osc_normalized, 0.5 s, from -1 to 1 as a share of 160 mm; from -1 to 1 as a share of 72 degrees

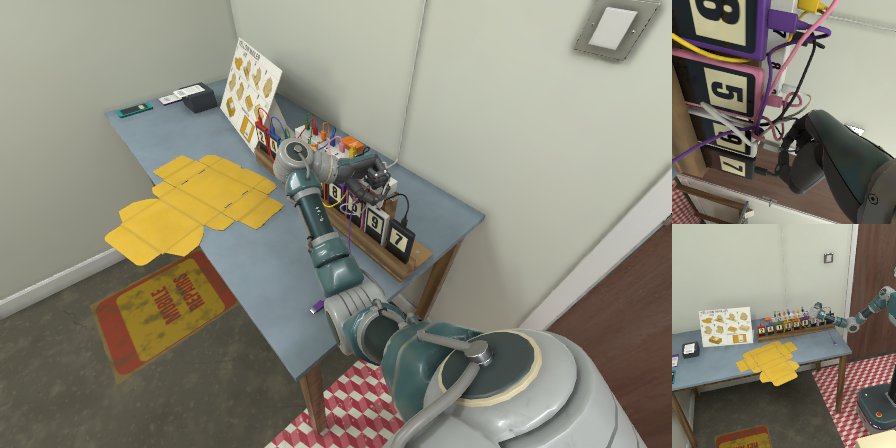R 424 -478 991, -85 -26 -46, 25 -97 8, 0, tips 17 38 106, 19 52 108, 7 45 63, -10 43 56, -22 42 51. Base. Head -41 46. Camera 114 -57 1444, 52 -45 -72, -66 -75 0

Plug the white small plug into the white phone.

[0.026, 0.012, -0.006, -0.029, 0.100, -0.006, 1.00, 0.000, 0.000, 0.000, 0.000, 0.000, 0.000, 0.000, 0.000, 0.000, 0.000, 0.000, 0.000, 0.000, 0.000, 0.000, 0.000, 0.000, 0.000, 0.000, 0.000]
